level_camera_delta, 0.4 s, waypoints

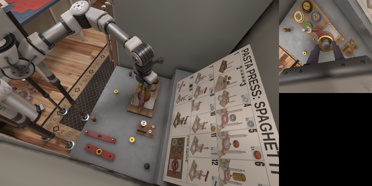R 67 536 406, 16 98 15, 69 -1 -72, 37. Camera 753, 5 84 54, 100 -6 0

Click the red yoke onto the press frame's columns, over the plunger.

R468450456498517503500
